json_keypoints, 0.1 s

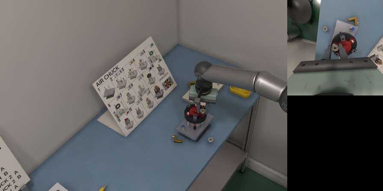R 593 136 153, 0 0 -100, 75 66 0, 24. Base. Camera -197 790 1256, 64 -31 -70, -51 -85 -9
{"arm": {"points": [593.2, 135.8, 272.5, 576.6, 121.2, 152.6, 609.7, 150.1, 152.5]}, "base": [0.0, 0.0, 0.000]}

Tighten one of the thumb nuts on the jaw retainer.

{"arm": {"points": [593.4, 135.5, 272.6, 577.2, 131.1, 152.6, 609.5, 139.8, 152.6]}, "base": [-0.1, 0.2, 0.000]}
